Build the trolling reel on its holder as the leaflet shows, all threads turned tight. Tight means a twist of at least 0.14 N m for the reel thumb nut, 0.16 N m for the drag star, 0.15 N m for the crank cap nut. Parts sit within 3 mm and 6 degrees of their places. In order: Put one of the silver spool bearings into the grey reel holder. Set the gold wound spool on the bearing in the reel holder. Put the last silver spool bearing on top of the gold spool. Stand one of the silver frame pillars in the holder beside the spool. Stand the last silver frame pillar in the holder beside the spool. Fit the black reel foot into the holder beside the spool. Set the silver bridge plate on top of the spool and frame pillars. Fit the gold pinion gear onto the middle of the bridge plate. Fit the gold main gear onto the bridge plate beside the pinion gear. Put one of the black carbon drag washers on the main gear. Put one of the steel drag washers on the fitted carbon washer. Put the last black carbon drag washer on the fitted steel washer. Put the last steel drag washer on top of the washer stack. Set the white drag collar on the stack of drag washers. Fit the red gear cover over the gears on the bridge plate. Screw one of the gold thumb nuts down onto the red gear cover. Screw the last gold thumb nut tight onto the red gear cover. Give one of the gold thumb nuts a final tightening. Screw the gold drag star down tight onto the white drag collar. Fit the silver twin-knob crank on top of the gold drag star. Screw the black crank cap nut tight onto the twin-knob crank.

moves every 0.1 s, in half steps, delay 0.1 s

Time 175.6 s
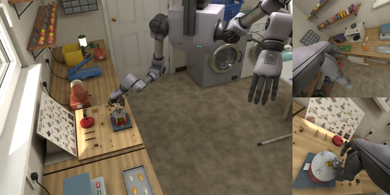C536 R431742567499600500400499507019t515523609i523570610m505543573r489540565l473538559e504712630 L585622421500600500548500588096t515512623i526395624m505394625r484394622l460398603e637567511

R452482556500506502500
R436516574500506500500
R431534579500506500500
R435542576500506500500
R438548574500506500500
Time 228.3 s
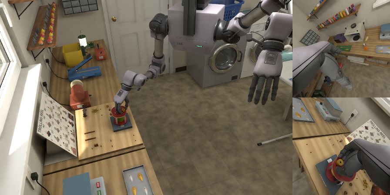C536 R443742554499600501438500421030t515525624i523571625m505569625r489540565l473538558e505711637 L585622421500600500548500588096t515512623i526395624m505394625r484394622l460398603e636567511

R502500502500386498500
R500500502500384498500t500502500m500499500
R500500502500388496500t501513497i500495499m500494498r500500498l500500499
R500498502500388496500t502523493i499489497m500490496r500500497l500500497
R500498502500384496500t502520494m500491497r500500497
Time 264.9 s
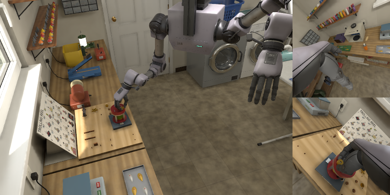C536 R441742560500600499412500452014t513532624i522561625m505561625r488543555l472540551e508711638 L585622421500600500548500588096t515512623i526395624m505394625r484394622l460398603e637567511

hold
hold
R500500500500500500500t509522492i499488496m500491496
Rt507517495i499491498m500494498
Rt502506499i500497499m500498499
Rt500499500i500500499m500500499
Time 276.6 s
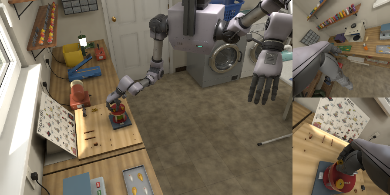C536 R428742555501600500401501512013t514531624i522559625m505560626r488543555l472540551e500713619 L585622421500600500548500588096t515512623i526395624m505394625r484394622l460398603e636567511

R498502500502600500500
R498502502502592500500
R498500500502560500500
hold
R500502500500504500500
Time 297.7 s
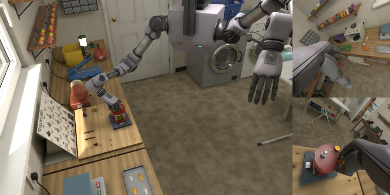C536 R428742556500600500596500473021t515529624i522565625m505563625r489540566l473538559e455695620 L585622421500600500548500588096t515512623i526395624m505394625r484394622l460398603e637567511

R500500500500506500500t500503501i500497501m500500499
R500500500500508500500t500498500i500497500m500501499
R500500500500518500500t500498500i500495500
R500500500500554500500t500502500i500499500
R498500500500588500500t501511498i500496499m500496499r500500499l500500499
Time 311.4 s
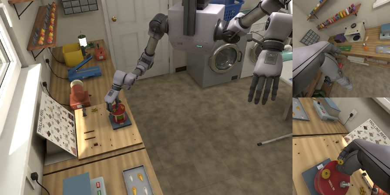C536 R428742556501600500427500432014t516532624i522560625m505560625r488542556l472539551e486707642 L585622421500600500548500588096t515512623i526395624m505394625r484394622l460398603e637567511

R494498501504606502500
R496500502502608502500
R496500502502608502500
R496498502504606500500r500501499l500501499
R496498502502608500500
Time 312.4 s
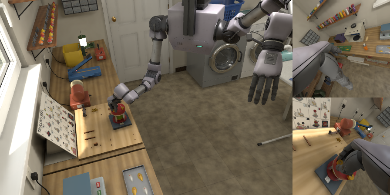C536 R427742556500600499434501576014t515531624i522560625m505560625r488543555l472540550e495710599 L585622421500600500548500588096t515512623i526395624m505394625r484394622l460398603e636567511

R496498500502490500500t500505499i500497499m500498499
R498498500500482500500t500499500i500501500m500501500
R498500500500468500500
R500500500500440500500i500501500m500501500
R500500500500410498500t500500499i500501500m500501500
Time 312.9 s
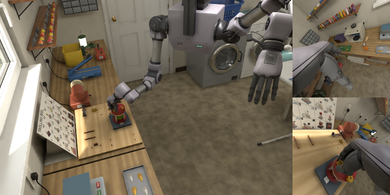C536 R427742556500600500424500565017t515528625i522560625m505561625r488543555l472540550e496710602 L585622421500600500548500588096t515512623i526395624m505394625r484394622l460398603e636567511

R500502502500398500500t500498500i500503500m500503500
R500500502498392500500t500494500i501508500m500508500r500499503l500499503
R502500500498392500500m500507500r500499505l500499504
R502500500498392500500t500498500r500499505l500499505
R502500500498394500500t500501500r500499506l500499505
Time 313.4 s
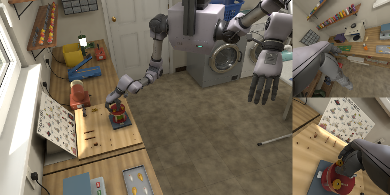C536 R427742556500600501402500479030t515523624i522568625m505568626r488542558l472539553e498712625 L585622421500600500548500588096t515512623i526395624m505394625r484394622l460398603e636567511

R502498502498394498500t500502500r500499505l500499504
R502498502498392498500r500499504l500499503
R502500502498394498500
R502500502500394498500
R500500502500392498500r500500501
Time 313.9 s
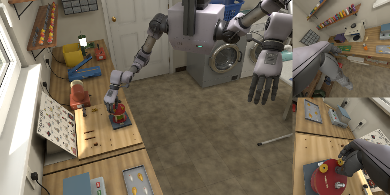C536 R428742556499600501465501406029t515525624i522569625m505569626r489540565l473538559e473699650 L585622421500600500548500588096t515512623i526395624m505394625r484394622l460398603e637567511

R498498502500392496500
R498498502500394496500
R498498502498394496500
R500498500498392496500
R500498502500392498500i500497499
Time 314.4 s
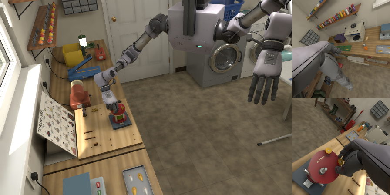C536 R428742556499600500559501420030t515525624i523572626m505569626r489540566l473538559e455691642 L585622421500600500548500588096t515512623i526395624m505394625r484394622l460398603e636567511

R502500502502398498500i500497500
R500498500502436498500i500499500
R500498498
hold
hold
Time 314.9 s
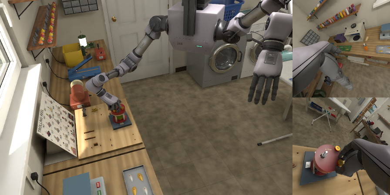C536 R428742557500600499597500475029t515525624i522568625m505569626r489540566l473538559e455695620 L585622421500600500548500588096t515512623i526395624m505394625r484394622l460398603e636567511

Rt500501500i500498500m500498500
R500500500500504502500t500505500i500495500m500494500
hold
R500500500500504500500t500505500i499495500m500494500
R500500498500506500500t500504500i500495500m500494500
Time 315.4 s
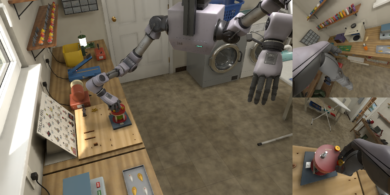C536 R428742557499600500596501473021t515529624i522564625m505564626r489540566l473538559e455695620 L585622421500600500548500588096t515512623i526395624m505394625r484394622l460398603e636567511

R500500500500506500500t500504500i499495500m500494500
R500500500500508500500t500504499i500498499m500497498
R498500500500518500500t501512496i500495498m500494497r500500498l500500499
R498502500500554500500t502520493i499491497m500491495r500500497l500500497
R498500500500588500500t502521493i499490497m500489495r500500497
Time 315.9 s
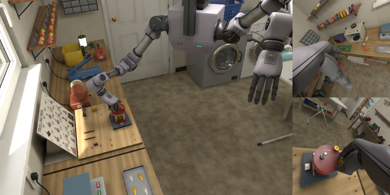C536 R428742556500600500594500465015t515531624i522562625m505561626r489540566l473538559e455694623 L585622421500600500548500588096t515512623i526395624m505394625r484394622l460398603e637567511

R500500500500602500500t502519493i499489496r500500497l500500498
R500500498498608500500r500500497l500500498
R498500498498610502500r500500497l500500498
R498500498498608502500r500500497l500500498
R498500498498608502500
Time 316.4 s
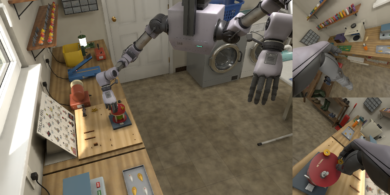C536 R428742556500600501529501404013t516533624i522562625m505561625r489540561l473538555e457690649 L585622421500600500548500588096t515512623i526395624m505394625r484394622l460398603e637567511

R498500498498606502500r500501497l500501498
R496500498498606502500
R496500498500610502500
R496498498502608502500t501520493m500491496r500501499l500501499
R496498500502608502500
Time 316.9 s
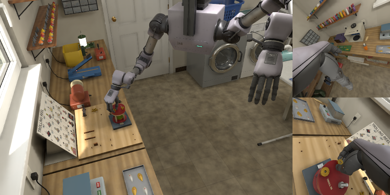C536 R428742556501600500434500425014t516532624i522561625m505560625r488541557l473539552e483706645 L585622421500600500548500588096t515512623i526395624m505394625r484394622l460398603e637567511

R494500501502608502500
R494500501502610502500
R496498502502608500500
R496498502504608500500i499492498m500493497r500501500l500501499
R496500502504608500500
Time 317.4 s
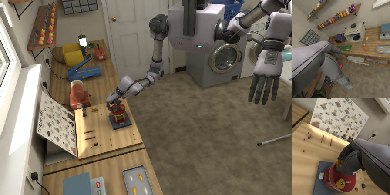C536 R428742556501600498401501516014t514531624i522560625m505560625r488542556l472539552e500713616 L585622421500600500548500588096t515512623i526395624m505394625r484394622l460398603e637567511

R497498504504600500500
R498498504504566500500
Rt506522492i500494497m500491495
hold
hold
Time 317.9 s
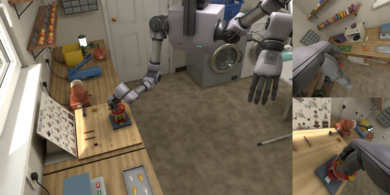C536 R427742556500600499434500575014t512531624i522559625m505560625r488543556l472540551e495710599 L585622421500600500548500588096t515512623i526395624m505394625r484394622l460398603e636567511

R498498502502496498500t505517495i500495498m500494498
R498498502500492498500t501506499i500498500m500498500
R498500500500484500500t499500500i500500501m500501500
R498500500502470500500t500499500i500501500
R500500500502438498500m500501500
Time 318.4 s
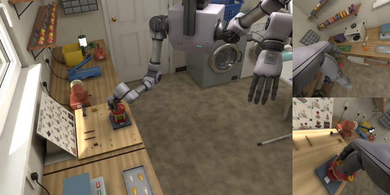C536 R427742556499600500429500571016t512529625i522560625m505560625r488543556l472540551e496710600 L585622421500600500548500588096t515512623i526395624m505394625r484394622l460398603e636567511

R500502500500410498500t500500499i500501500m500501500
R502502502500396500500t500499499i500503500m500503500
R502500500500394500500t500496499i501507500m500507500r500499503l500499502
R502500500500392500500t502496500r500499505l501498505
R502500500498392500500t502498500i500505500r500499505l501497506
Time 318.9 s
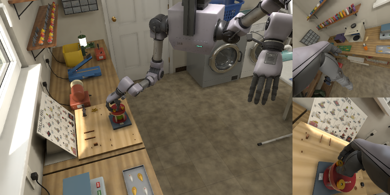C536 R427742556500600501400500499023t513526624i522564625m505565625r488543557l472540551e500713619 L585622421500600500548500588096t515512623i526395624m505394625r484394622l460398603e636567511

R502500502498392498500r500499505l500499505
R502500502500392498500t501501500m500501500r500499504l500500504
R502500502500392498500r500499504
R502500502500392498500r500499502
R500500502500392498500
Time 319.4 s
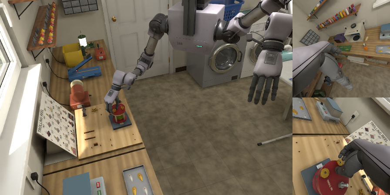C536 R428742556499600501446501416029t515524624i522569625m505569625r489541565l473538559e480703647 L585622421500600500548500588096t515512623i526395624m505394625r484394622l460398603e637567511

R500500502498392496500
R500498502500394496500
R498498502500392498500
R500498500500392496500
R500498500500390496500
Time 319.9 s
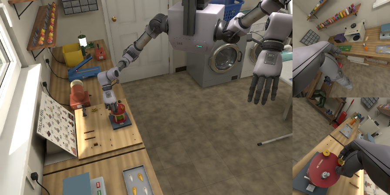C536 R428742556498600501541502409029t515525624i522569625m505569625r489540566l473538559e456690647 L585622421500600500548500588096t515512623i526395624m505394625r484394622l460398603e636567511

R502498502500392498500t500500501
R502498502500398498500i500498500
R500498500502436498500
hold
R500500502502496500500
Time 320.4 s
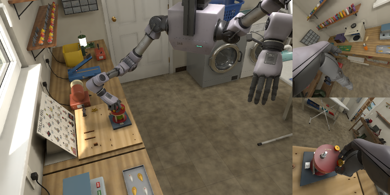C536 R428742556500600499596500473029t515524625i522568625m505569625r489540566l473538559e455695621 L585622421500600500548500588096t515512623i526395624m505394625r484394622l460398603e636567511

Ri500501500
hold
Rt500503499i500499500m500499500
R500500500500502500500t500506499i500496500m500496500
R500500498500504500500t500505500m500496500
R500500500500506500500i500496500m500496500
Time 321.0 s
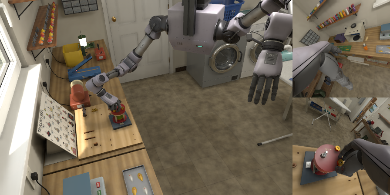C536 R428742556500600500597500474025t515527624i522567625m505568625r489540566l473538559e455695620 L585622421500600500548500588096t515512623i526395624m505394625r484394622l460398603e636567511

R500500500500506500500t500503500i500496500m500496500
R500500500500504500500t500504500i500496500m500496500
R500500498500504500500t500504500i500496500m500500501
R500500500500508500500t500501500i500499500m500499500
R500500500500518500500t500508497i500497499m500496498r500500499l500500499
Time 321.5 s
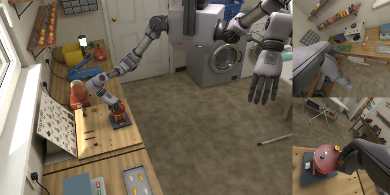C536 R428742556500600500595500470017t515531625i522562625m505563626r489540566l473538559e455695621 L585622421500600500548500588096t515512623i526395624m505394625r484394622l460398603e637567511

R500500500500552500500t501516494i499493497m500492496r500500497l500500497
R500500498500588500500t502515495
R500500498500606500500r500500497l500500498
R498498496498608500500t505516495i499493498m500491496r500500497l500500498
R498498498498610500500t505518494i499491497m500490496l500500498
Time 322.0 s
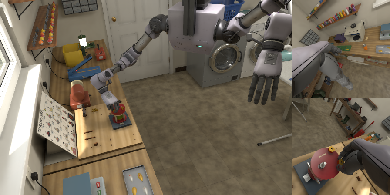C536 R428742556500600501564501423014t513533624i522562625m505563625r489540562l473538556e455691639 L585622421500600500548500588096t515512623i526395624m505394625r484394622l460398603e637567511

R498500498498606502500t505519493i499490497r500500497l500500498
R498500496498608502500l500501498
R500500498498608500500t507519493m500493497r500501497l500501498
R502500498498608500500
R502500496500610502500t509519494i499488496m500498500l500501498
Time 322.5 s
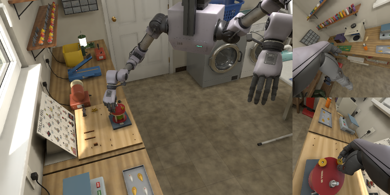C536 R427742556500600501469501405011t511534623i522563625m505557623r488541558l473539553e470697652 L585622421500600500548500588096t515512623i526395624m505394625r484394622l460398603e637567511

R503498496500608502500i499487496m500500501r500501499
R503498494500610500500t510517494i499489496m500498499l500501499
R503500492500610500500i499489496r500501499
R505500489502610500500t511515494r500501499
R504498485500608500500t507517494m500497499
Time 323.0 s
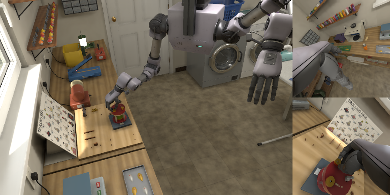C536 R427742558500600500403500476005t510537623i522560624m505554622r488542556l472540551e497712629 L584622421500600500548500588096t515512623i526395624m505394625r484394622l460398603e636567511

R502496484500606500500i499492498
R500496484500610498500m500498500
R498496484500604500500i499492498m500497499
R498494484500564500500t510512496i499492498m500496499
R500496484500524498500m500494498
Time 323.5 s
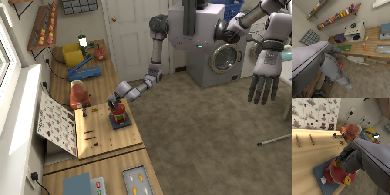C536 R427742558499600500427500568000t507545620i521555624m505555623r488543555l472540551e496711603 L585622421500600500548500588096t515512623i526395624m505394625r484394622l460398603e637567511

Rm500493498
Rt509509497i499493497m500492497
hold
Rt507502500i500498499m500497499r500499502l500499502
Rt505489503i501507501m500506501r500499505l501498505
Rt504480504i501513501m500512501r500498509l500499506
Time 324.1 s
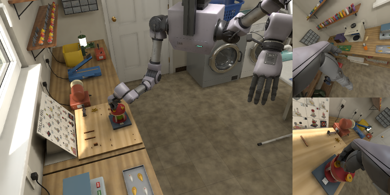C536 R427742558500600501435499576000t507547620i521555624m505557624r488542557l472539552e495710600 L585622421500600500548500588096t515512623i526395624m505394625r484394622l460398603e636567511

Rt504477505i501513501r500498508l500499505
Rt506474506l500499504
Rt508472505
Rt511470505
Rt513469505
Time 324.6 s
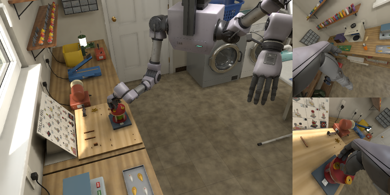C536 R427742558499600501435499576016t506538620i522569625m505568625r489540566l473537560e494710600 L585622421500600500548500588096t515512623i526395624m505394625r484394622l460398603e636567511

Rt516469504
Rt517470503
R504508479498496498500t517470503
R502510480498492498500t516471503i500501501m500502501
R502512480500484496500
